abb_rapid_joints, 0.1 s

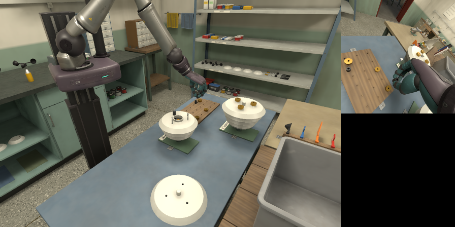R joints -56 51 5 99 58 -13 -50, 356 486 143, 1 1 -100, 69 72 2, 5, tips 15 36 124, 24 56 125, 6 55 125, -10 42 56, -22 42 51. Torso joints 832. Base. Camera 1017 -152 577, -70 49 -51, 59 81 -3
MoveAbsJ [-56.0,50.5,5.3,98.9,58.4,-13.5,-49.7], vmax, fine, tool0;
g_MoveTo 4.6;
Set_thumb [15.0,36.1,124.1];
Set_index [23.9,56.1,125.1];
Set_middle [6.0,55.3,124.7];
Set_ring [-10.4,42.0,56.1];
Set_little [-21.8,41.6,50.9];
Set_torso [831.9];
Set_base [0.0,0.0,0.0];

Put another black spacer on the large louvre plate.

MoveAbsJ [-47.1,45.4,8.4,106.5,52.0,-15.5,-45.2], vmax, fine, tool0;
g_MoveTo 0.0;
Set_thumb [16.5,45.5,120.8];
Set_index [22.7,50.7,123.3];
Set_middle [5.9,50.1,123.0];
Set_ring [-10.6,42.2,55.9];
Set_little [-21.4,41.6,50.7];
Set_base [-0.1,0.1,0.0];
